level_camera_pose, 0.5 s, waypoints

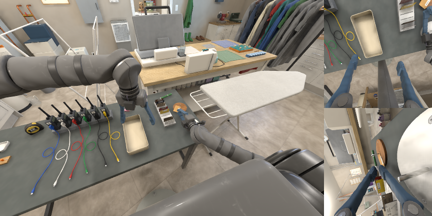R 128 586 525, -30 27 91, 9 96 -25, 8. L -109 395 300, 0 100 0, 100 0 -6, 124. Camera 628, 0 72 69, 100 0 0
R532647381470527591509596475008 L473599325500600500600500494124

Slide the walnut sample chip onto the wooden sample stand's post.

R528636384451525583531594489009
